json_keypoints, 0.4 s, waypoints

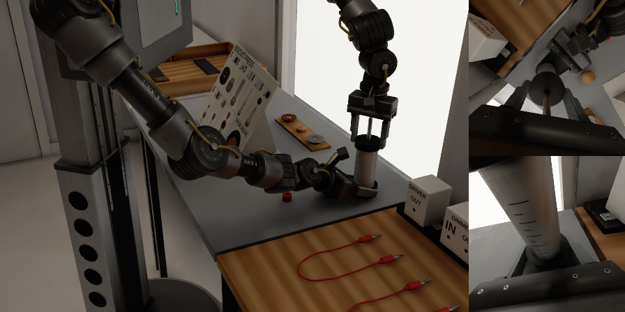R 618 129 20, 66 63 -41, 69 -72 0, 73. L 619 130 155, 0 0 -100, -96 27 0, 65. Base. Camera 689 -1084 748, -30 83 -47, 95 32 -2
{"right": {"points": [538.6, 52.9, 68.6, 585.4, 162.4, 19.7, 649.9, 95.5, 20.1]}, "left": {"points": [619.1, 130.7, 275.1, 578.0, 141.7, 155.2, 659.3, 118.7, 155.0]}, "base": [0.0, 0.0, 0.000]}

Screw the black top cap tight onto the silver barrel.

{"right": {"points": [539.5, 52.6, 70.2, 589.4, 158.4, 20.9, 647.1, 98.9, 21.4]}, "left": {"points": [619.1, 131.4, 275.3, 571.4, 144.3, 155.1, 667.2, 117.2, 155.4]}, "base": [0.0, 0.0, -0.001]}
